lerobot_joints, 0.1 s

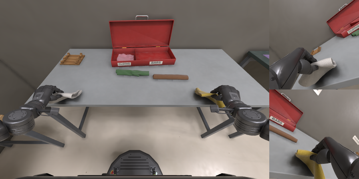R joints 72 97 -103 130 -21 -48 113, 418 -433 957, 58 -12 -81, 78 -22 59, 0, tips 14 37 126, 20 52 126, 3 52 127, -13 47 121, -28 48 109. L joints 73 97 -105 130 -24 -42 113, 420 412 956, 59 5 -81, -80 -14 -59, 0, tips 15 -38 126, 23 -52 126, 4 -51 127, -13 -47 122, -27 -49 109. Torso joints 310. Base. Head 0 49. Camera 81 0 1397, 64 0 -77, 0 -100 0
{"right_j1.pos": 71.9, "right_j2.pos": 96.9, "right_j3.pos": -103.4, "right_j4.pos": 129.8, "right_j5.pos": -21.4, "right_j6.pos": -48.2, "right_j7.pos": 113.0, "right_grip.pos": 0, "right_thumb_x.pos": 14.2, "right_thumb_y.pos": 36.5, "right_thumb_z.pos": 125.9, "right_index_x.pos": 20.0, "right_index_y.pos": 51.6, "right_index_z.pos": 125.9, "right_middle_x.pos": 3.1, "right_middle_y.pos": 51.9, "right_middle_z.pos": 127.4, "right_ring_x.pos": -12.6, "right_ring_y.pos": 47.2, "right_ring_z.pos": 121.2, "right_little_x.pos": -27.9, "right_little_y.pos": 48.5, "right_little_z.pos": 109.3, "left_j1.pos": 73.2, "left_j2.pos": 97.1, "left_j3.pos": -104.7, "left_j4.pos": 129.7, "left_j5.pos": -24.3, "left_j6.pos": -42.1, "left_j7.pos": 113.2, "left_grip.pos": 0, "left_thumb_x.pos": 15.2, "left_thumb_y.pos": -37.7, "left_thumb_z.pos": 125.7, "left_index_x.pos": 22.7, "left_index_y.pos": -52.0, "left_index_z.pos": 126.2, "left_middle_x.pos": 4.2, "left_middle_y.pos": -51.1, "left_middle_z.pos": 126.5, "left_ring_x.pos": -12.8, "left_ring_y.pos": -47.2, "left_ring_z.pos": 121.9, "left_little_x.pos": -27.2, "left_little_y.pos": -49.3, "left_little_z.pos": 109.3, "t1.pos": 310.2, "forward.pos": 0.0, "left.pos": 0.0, "turn_left.pos": 0.0, "pan.pos": 0.0, "tilt.pos": 48.6}

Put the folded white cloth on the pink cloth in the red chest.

{"right_j1.pos": 72.5, "right_j2.pos": 97.5, "right_j3.pos": -101.6, "right_j4.pos": 129.8, "right_j5.pos": -17.4, "right_j6.pos": -46.2, "right_j7.pos": 110.1, "right_grip.pos": 0, "right_thumb_x.pos": 17.6, "right_thumb_y.pos": 63.5, "right_thumb_z.pos": 115.2, "right_index_x.pos": 19.5, "right_index_y.pos": 37.9, "right_index_z.pos": 120.8, "right_middle_x.pos": 4.4, "right_middle_y.pos": 42.3, "right_middle_z.pos": 122.8, "right_ring_x.pos": -12.6, "right_ring_y.pos": 47.1, "right_ring_z.pos": 121.2, "right_little_x.pos": -27.8, "right_little_y.pos": 48.4, "right_little_z.pos": 109.3, "left_j1.pos": 73.6, "left_j2.pos": 97.5, "left_j3.pos": -102.9, "left_j4.pos": 129.6, "left_j5.pos": -20.1, "left_j6.pos": -40.0, "left_j7.pos": 110.3, "left_grip.pos": 0, "left_thumb_x.pos": 17.4, "left_thumb_y.pos": -63.6, "left_thumb_z.pos": 115.0, "left_index_x.pos": 20.1, "left_index_y.pos": -38.7, "left_index_z.pos": 121.0, "left_middle_x.pos": 4.8, "left_middle_y.pos": -42.1, "left_middle_z.pos": 121.9, "left_ring_x.pos": -12.7, "left_ring_y.pos": -47.7, "left_ring_z.pos": 121.8, "left_little_x.pos": -27.1, "left_little_y.pos": -49.3, "left_little_z.pos": 109.3, "t1.pos": 310.2, "forward.pos": 0.0, "left.pos": 0.0, "turn_left.pos": 0.0, "pan.pos": 0.0, "tilt.pos": 48.6}
